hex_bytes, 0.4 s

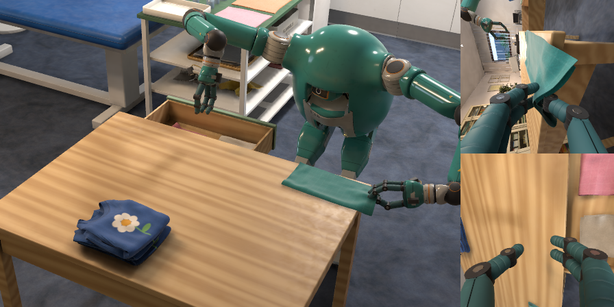R -70 1077 1914, -19 91 -37, 41 41 81, 40, tips 0 -29 146, 12 28 147, -12 27 147. L 467 1176 1576, -94 24 24, 22 97 -11, 0, tips 0 7 146, 12 -5 148, -12 -4 147. Base. Camera 1978, 1 55 84, 100 -2 0

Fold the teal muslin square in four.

800800800800800800AED8008008008008008008008008008466A48EA52D7FE8A3FFF800800800800800800800800800800800800
